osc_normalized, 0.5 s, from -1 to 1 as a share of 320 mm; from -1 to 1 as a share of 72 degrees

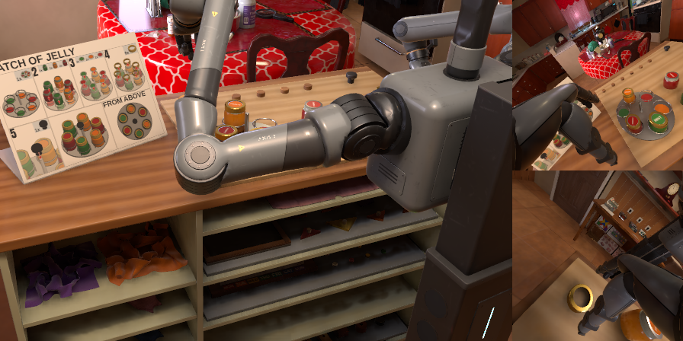R 469 -376 76, 1 1 -100, -100 5 -1, 94, tips 17 -8 123, 29 102 125, 6 102 125, -13 40 67. L 500 339 318, -3 -18 -98, -98 18 0, 95, tips 17 9 123, 29 -102 125, 6 -103 125, -13 -41 67. Base. Camera -694 875 870, 73 -42 -54, -48 -88 4

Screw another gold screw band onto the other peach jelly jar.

[-0.001, -0.026, -0.047, 0.004, 0.004, 0.122, -0.95, 0.000, 0.000, 0.000, 0.000, 0.000, 0.000, 0.000, 0.000, 0.000, 0.000, 0.000, 0.000, 0.000, 0.000, 0.000, 0.000, 0.000, 0.000, -0.99, 0.000, 0.000, 0.000, 0.000, 0.000, 0.000, 0.000, 0.000, 0.000, 0.000, 0.000, 0.000, 0.000, 0.000, 0.000]
